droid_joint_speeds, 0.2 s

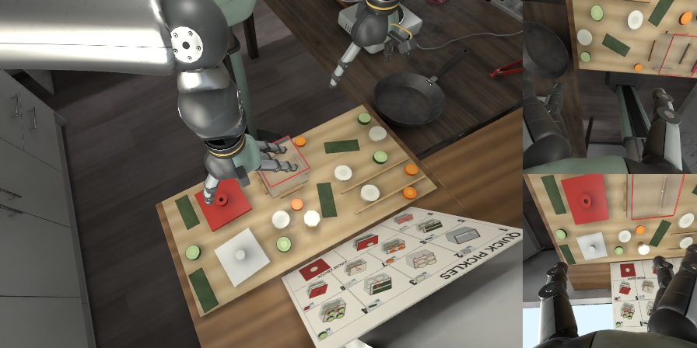R joints 114 25 -105 94 -84 22 68, 546 -120 285, 0 0 -100, 1 100 0, 126, tips 0 -75 145, 23 102 129, 0 73 147, -23 102 129. L joints 127 53 -111 128 -84 23 -107, 419 249 290, 0 0 -100, 1 -100 0, 126, tips 0 75 145, 23 -102 129, 0 -74 147, -23 -102 129. Torso joints 806. Base. Camera 777 -138 761, -43 11 -90, 44 89 -10

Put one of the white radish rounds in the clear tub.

[0.14, -0.09, -0.24, -0.02, 0.21, 0.13, 0.46, 0.07, 0.000, 0.032, 0.000, 0.000, 0.000, 0.000, 0.000, -0.036, 0.000, 0.000, 0.000, 0.000, 0.11, -0.26, -0.50, -0.26, 0.41, -0.09, 0.05, 0.06, 0.000, -0.033, 0.001, 0.000, 0.000, 0.000, 0.000, 0.033, 0.001, 0.000, 0.000, 0.000, 0.001, 0.000, 0.000, 0.00]
